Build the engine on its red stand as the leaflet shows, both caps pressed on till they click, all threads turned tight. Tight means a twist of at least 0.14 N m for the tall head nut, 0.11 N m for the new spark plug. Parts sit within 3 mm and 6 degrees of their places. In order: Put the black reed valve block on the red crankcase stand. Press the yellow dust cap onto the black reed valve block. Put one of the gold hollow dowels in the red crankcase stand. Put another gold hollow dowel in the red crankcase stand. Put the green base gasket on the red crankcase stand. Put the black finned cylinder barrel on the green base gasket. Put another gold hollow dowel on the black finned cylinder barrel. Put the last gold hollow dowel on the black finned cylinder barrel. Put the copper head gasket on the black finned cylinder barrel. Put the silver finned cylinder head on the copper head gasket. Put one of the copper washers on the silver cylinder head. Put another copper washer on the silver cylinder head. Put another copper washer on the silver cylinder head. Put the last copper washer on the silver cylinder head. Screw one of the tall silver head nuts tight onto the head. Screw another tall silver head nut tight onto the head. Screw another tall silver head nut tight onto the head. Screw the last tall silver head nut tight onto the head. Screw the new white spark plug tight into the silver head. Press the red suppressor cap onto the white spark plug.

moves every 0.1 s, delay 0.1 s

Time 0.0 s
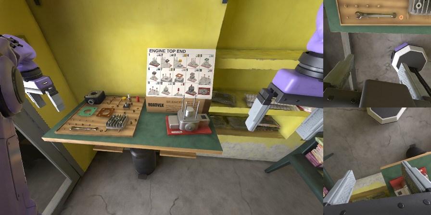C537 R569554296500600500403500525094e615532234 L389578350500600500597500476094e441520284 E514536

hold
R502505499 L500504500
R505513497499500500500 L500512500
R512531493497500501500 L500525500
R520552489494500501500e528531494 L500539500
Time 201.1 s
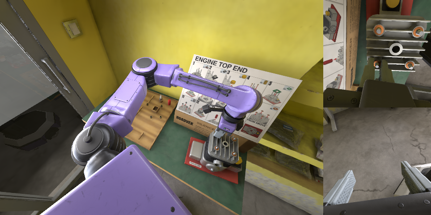C550 R523755148439557445432500574094e578642176 L566622310501600501451501413014e490568346 E548550

L500501500500500500512
hold
hold
hold
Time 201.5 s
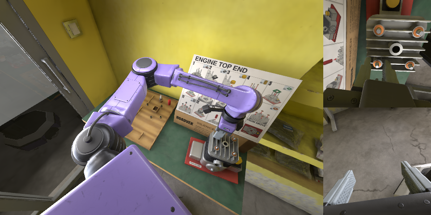C550 R523755148439557445432500574094e578642176 L566622310501600501451501413026e490568345 E548550

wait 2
L500484500
L499471501500498500500
L493466506500494500500
L485475512500487501500e482486503
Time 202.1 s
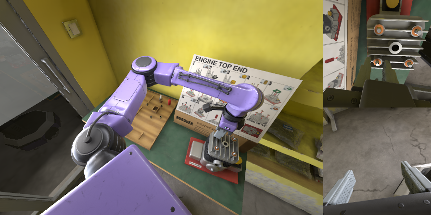C550 R523755148439557445432500574094e578642176 L566618310501600501451501413026e489565345 E548550

L471490524500475501500e465493508
L460504535499464500497e451499510
L449513546499455500500e436503510
L442517551499449500500e429506506
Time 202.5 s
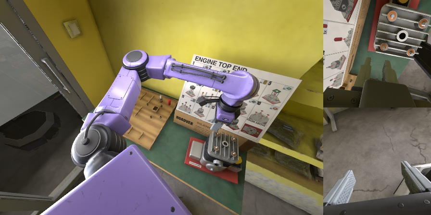C550 R523755149439557445432500574094e578642176 L558613316500600501472501404024e480562347 E548550

L438518553500446501500e426512502
L437519554500444501500
L437520555500444501500
L436520555500444501500
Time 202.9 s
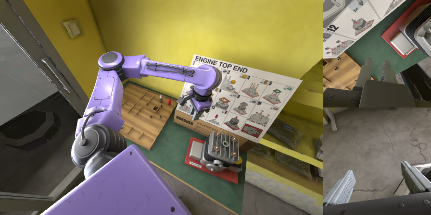C550 R523755148439557445432500574094e579642176 L540618332501600500529500404023e457565348 E548550

L436520555500444501500
L437521554500444501500
L441523551500447501500
L446527547500452501500
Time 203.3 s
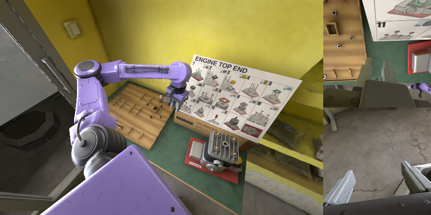C550 R523755148439557445432500574094e578642176 L520625350500600500579499439023e436570343 E548550

L458534537500463501500
L469542526500473501500
L483551515501485500500
L492555508
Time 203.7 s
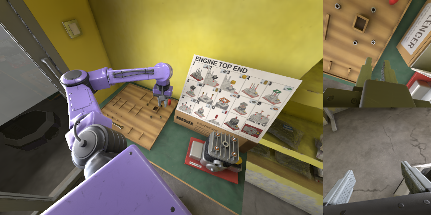C550 R523755148439557445432500574094e579642176 L505635363500600499598500481023e425576337 E548550

L497554503501498500500
L499549501
L500538500
L500527500
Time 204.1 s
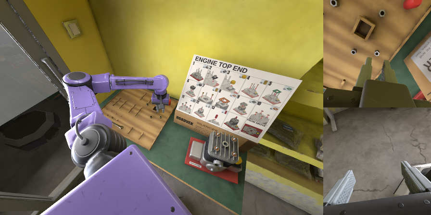C550 R523755148439557445432500574094e578642176 L503652365500600499599500488023e426577338 E548550

L500515500
hold
hold
hold
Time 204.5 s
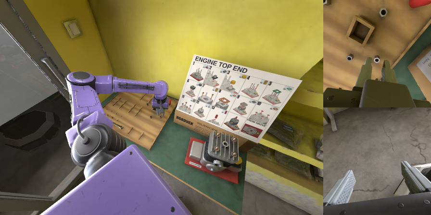C550 R523755148439557445432500574094e578642176 L503659365500600500599500487023e427577339 E548550

hold
L500509498
L500517497500501500500
L500522497
L501520498
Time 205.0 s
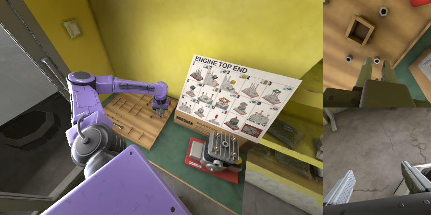C550 R523755148439557445432500574094e578642176 L503661364500600500599500487023e428577339 E548550

L500513499
hold
hold
hold
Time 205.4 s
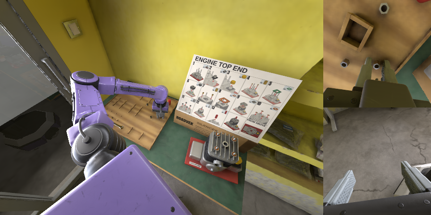C550 R523755148439557445432500574094e578642176 L503666364500600500599500486023e430578340 E548550

L500500500500500500477
hold
hold
hold
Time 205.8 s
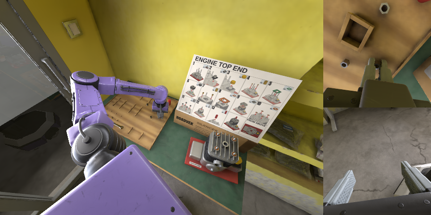C550 R523755148439557445432500574094e578642176 L503666364500600500599500486012e430578340 E548550

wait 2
L500487498
L498474494
L492467481
L485467467500501500500
